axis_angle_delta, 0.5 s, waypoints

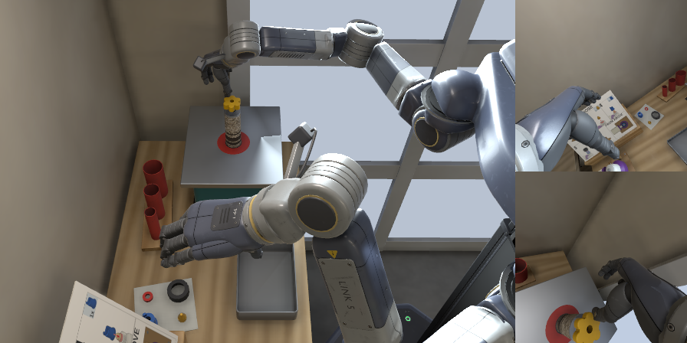R 562 -496 325, 0 0 -100, 51 -86 0, 64, tips 7 10 123, 23 89 126, 7 90 125, -10 40 66, -21 39 60. L 555 133 577, 9 -13 -99, -98 17 -11, 96, tips 15 12 123, 21 -106 124, 4 -106 125, -13 -107 122, -28 -104 102. Base. Camera 522 487 1163, -5 -64 -77, -100 6 1

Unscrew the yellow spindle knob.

right position: -2.4 3.2 0.0; rotation: 0.00 -0.02 -1.00 9.3; gripper: 7.4; thumb: 1.2 -1.1 0.1; index: 0.0 0.0 0.0; middle: 0.0 0.0 0.0; ring: 0.0 0.0 0.0; little: 0.0 0.0 0.0
left position: -0.1 0.3 0.0; rotation: -0.96 0.05 0.27 0.1
base: 0.0 0.0 0.1
